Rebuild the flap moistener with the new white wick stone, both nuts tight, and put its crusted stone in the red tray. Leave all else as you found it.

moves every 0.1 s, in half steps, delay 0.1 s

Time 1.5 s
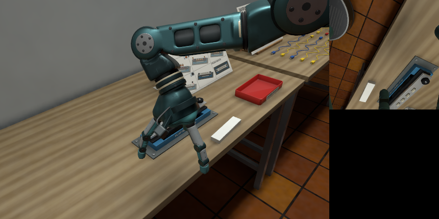C534 R503598354500600500435500576148t500416653i573542653m427542653e553520353

hold
R498502514500500502500t500506500i495497500m505497500
R496508536502498508500t500512500i490494500m510494500
R496514566504496514500i490494500m510494500
R495516590504494518500t500509500i491495500m509495500
R501520606506492518500t500506500i491495500m509495500
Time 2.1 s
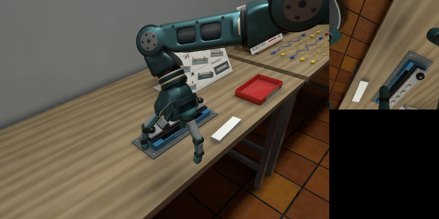C534 R502600367491600502434493574126t500428653i562536653m438536653e555520360

R505520608508490518500t500505500i497498500m503498500
R509518608508488518500t500505500i497498500m503498500
R515516606510488516500t500501500i494496500m506496500
R515512578508492512500t500516501i472484498m528484498
R508504534t500501500i499499500m501499500
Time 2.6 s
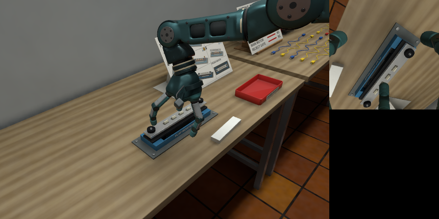C534 R504605394476597507429478567102t500436653i550529653m450529653e561522373

R500500506t500510500i492495500m508495500
Rt500494499i514508500m486508500
hold
hold
hold
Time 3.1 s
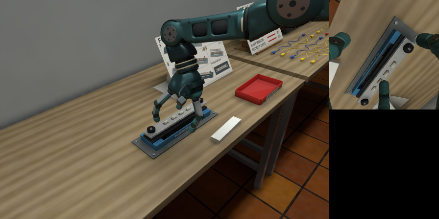C534 R504605395476597507429477567108t500437653i554531653m446531653e561523374

R502494502
R500480500e500476500
R500464500e500462500
R500454498e500456500
R502460500e500462500
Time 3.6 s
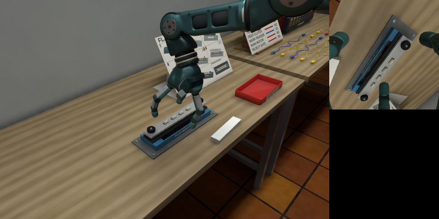C534 R504598395475597507429477567110t500437653i555532653m445532653e561515374

R502472500e502476500
Re500492500
hold
hold
R498498500
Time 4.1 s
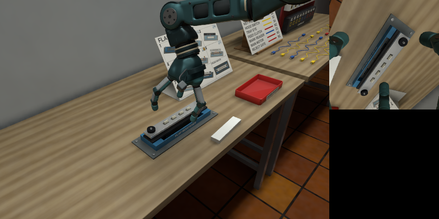C534 R504595395476597507429477567110t500437653i555532653m445532653e561512374

hold
B501500501
B505500509
B512500521
R496502500 B519501535
B526501547
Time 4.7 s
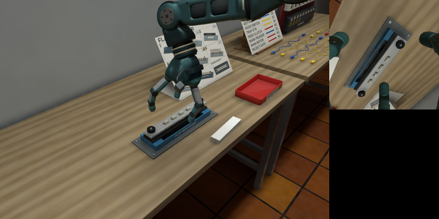C534 R500594392475597506427477564110t500437653i555532653m445532653e555512372

B532502557
R496502500 B537502565
B540503571
R498500498 B542503574
B542503575
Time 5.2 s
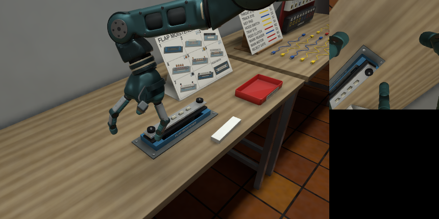C534 R475594371474597501415477547110t500437653i555532653m445532653e535512364

B541503572
B539503570
B536502563
B531502554
B525501544
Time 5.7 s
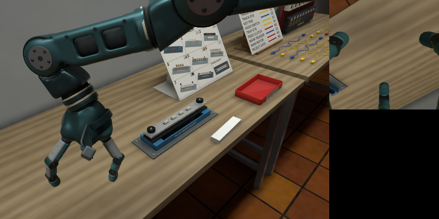C534 R450595334476597494405477521110t500437653i555532653m445532653e508513343

B518501532
R504496502 B511501519
R504496504
hold
hold
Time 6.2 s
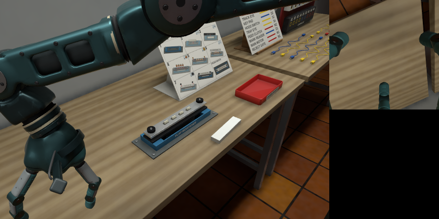C534 R444595322476597492403477513110t500437653i555532653m445532653e503513338

hold
hold
R498502500
hold
hold
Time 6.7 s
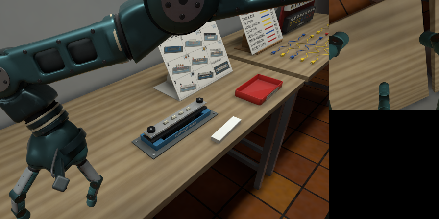C534 R445595323476597492404477513110t500437653i555532653m445532653e504513338

hold
R500500504
R494504514500496502500
R486508532500492506500
R478512554500488510500
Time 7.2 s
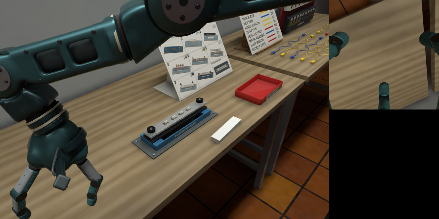C534 R445595324475597491404477512110t500437653i555532653m445532653e504514339

R473516578500484514500
R473520598502480516500e506550552
R477522618506476516500e516564560
R489526634508474516500e520568566
R501526648510470514500e527564572
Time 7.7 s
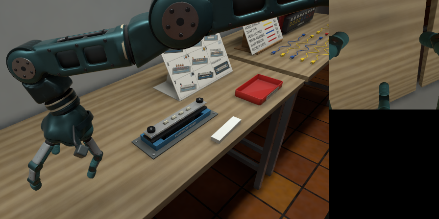C534 R437600350465593487407464493110t500437653i555532653m445532653e506527355

R519528662514468512500
R541526670516468508500
R567526672518468502500
R591526671520468498500
R611522661522470492500
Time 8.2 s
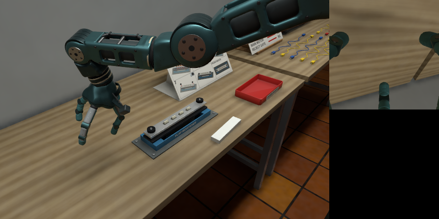C534 R448607395462592488417461461110t500437653i555532653m445532653e520545375

R629518647520474486500
R641516631518478482500
R649512611516480478500
R651508591514484476500
R647502573510486476500
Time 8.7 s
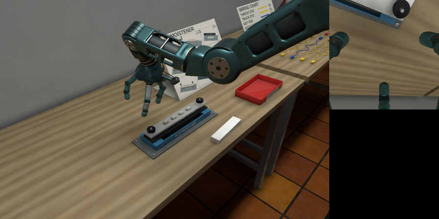C534 R481611429476597495424478439110t500437653i555532653m445532653e536559384

R638500555508490476500
R620498539506492478500
R598496525502494482500
R572496517500498486500
R546498508500500490500
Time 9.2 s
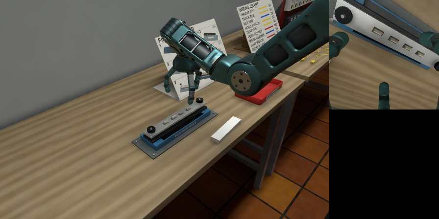C534 R518611444496600499427497432110t500436653i555532653m445532653e553569386

R520500504502500494500
R504500500
hold
hold
hold
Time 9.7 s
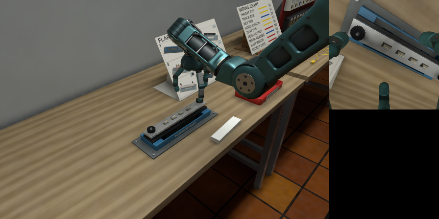C534 R523611444500600500427500431110t500436653i555532653m445532653e554570386

R504520500
R510544502
R514562500
R512566500
R508556500500500500500
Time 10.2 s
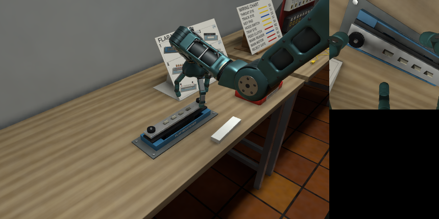C534 R525621444500600500427500432110t500436653i555532653m445532653e556572384

R502542502
R488524514
R472510528
R464502528
R462498518t500502500
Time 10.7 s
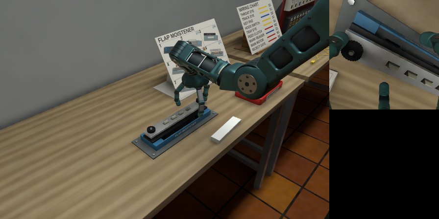C534 R522629448501600500427500432112t500433652i555532653m445532653e552568388

R462498504t500505500
R466498490t500506501
R476500476t500506501
R488498468t500507501
R502500464t500507500
